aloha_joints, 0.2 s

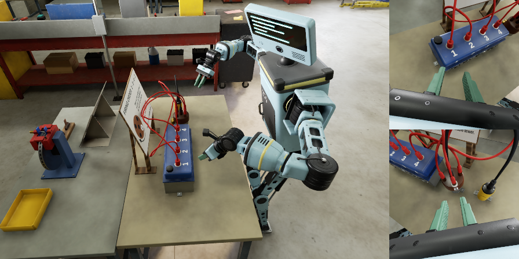R joints 98 82 -86 124 -93 51 4, 449 -308 280, 50 41 -77, 63 -77 0, 25. L joints 108 81 -94 121 -88 51 0, 457 321 287, 48 -41 -78, -64 -77 1, 37. Torso joints 498. Base. Camera 524 1100 1083, -3 -77 -64, -100 5 -1
[1.878, 1.422, -1.640, 2.109, -1.539, 0.898, -0.004, 0.34, 1.715, 1.428, -1.496, 2.163, -1.615, 0.882, 0.065, 0.23, 0.498, 0.000, 0.000, 0.000]

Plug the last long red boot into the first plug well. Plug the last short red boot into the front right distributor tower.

[1.888, 1.420, -1.632, 2.110, -1.530, 0.934, 0.002, 0.34, 1.727, 1.422, -1.484, 2.161, -1.606, 0.927, 0.069, 0.23, 0.498, 0.000, 0.000, 0.000]
